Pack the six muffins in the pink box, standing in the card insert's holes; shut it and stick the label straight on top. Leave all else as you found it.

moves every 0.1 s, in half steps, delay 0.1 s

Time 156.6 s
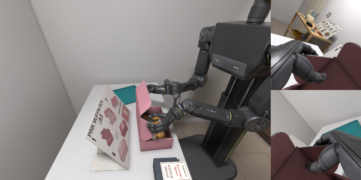C532 R508609415409520464464506593036t513515604i518564605m503563606r490565602l477577591e615612453 L514609352404521520519495598040t513488605i518435606m503436606r489434603l477422591e633611353

Ri500494500m500500499r500501500 Lt499496500i500506500m500499500
Rt500504500i500497500 Lt499496500i500501500
R502498498i500500499 Lt500496500
Rt500504500i500500499 Lt500496500
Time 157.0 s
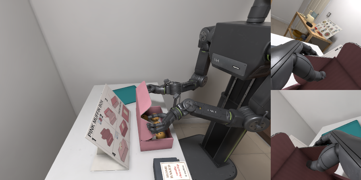C532 R508609415409520464465506593031t513519604i518561606m503563605r490565602l477576591e615612453 L514609352404521519519494598034t512483605i518438606m503435606r489433602l477422590e633611353

Lt500496500
Rt499503500i500501500 Lt500496500
Rt499503500 Lt500496500
Rt500503500m500500501 Lt500496500
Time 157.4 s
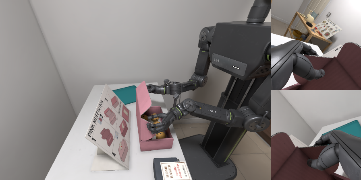C532 R508609415409521464465506593028t513522604i518562605m503564605r490566602l477577591e615612453 L514609352404521520519494598030t513478605i518437606m503435606r489433602l477421590e633611353

Rt500503500m500500501 Lt500496500
Rt500503500m500499500 Lt500497500
Rm500500499 Lt500496500
Rt500503500 Lt500496500
